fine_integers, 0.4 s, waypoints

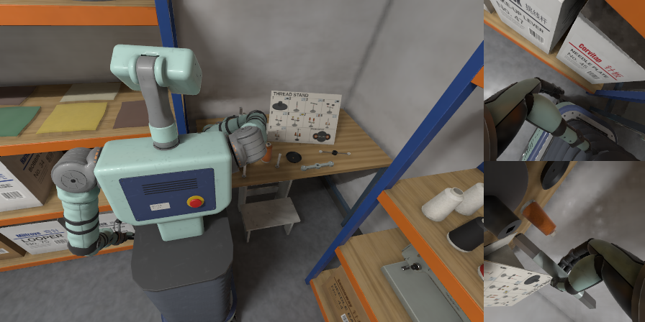R 571 -329 918, 2 -100 -1, 100 2 2, 15, tips 12 24 104, 17 50 105, 3 52 105. L 195 262 505, 6 -90 -43, -42 -42 81, 81, tips 13 10 103, 18 -89 104, 3 -89 105. Base. Camera -459 -76 1657, 68 -19 -70, -21 -98 6
57054,-32878,91834,12108,12092,-11798,1476,1244,2366,10445,1737,5026,10521,306,5177,10475,19513,26174,50485,19942,-3947,3384,8060,1280,1033,10332,1779,-8900,10427,345,-8949,10526,0,0,0

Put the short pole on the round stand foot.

57115,-32893,90813,12205,12086,-11699,37,1395,3871,10022,1686,3864,10066,353,4820,10367,19510,26152,50500,19947,-3946,3381,8060,1279,1032,10332,1779,-8900,10427,345,-8948,10526,-1,4,4
